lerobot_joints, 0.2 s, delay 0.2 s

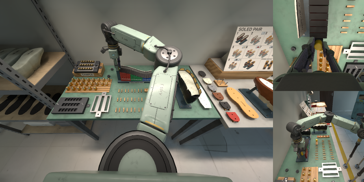R joints 25 106 -88 77 -75 95 -38, 798 155 136, 1 0 -100, -100 -3 -1, 21. Torso joints 617. Base. Head 1 50. Camera 231 1 542, 64 1 -77, 2 -100 0
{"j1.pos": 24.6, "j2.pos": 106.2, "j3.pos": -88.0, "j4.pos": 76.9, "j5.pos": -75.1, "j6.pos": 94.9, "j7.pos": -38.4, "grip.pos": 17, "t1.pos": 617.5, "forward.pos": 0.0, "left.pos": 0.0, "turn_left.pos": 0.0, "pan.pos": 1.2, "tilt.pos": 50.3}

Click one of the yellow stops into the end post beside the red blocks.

{"j1.pos": 24.3, "j2.pos": 106.3, "j3.pos": -87.9, "j4.pos": 76.1, "j5.pos": -74.5, "j6.pos": 95.7, "j7.pos": -38.7, "grip.pos": 32, "t1.pos": 617.8, "forward.pos": 0.1, "left.pos": -0.1, "turn_left.pos": 0.0, "pan.pos": 1.2, "tilt.pos": 50.3}
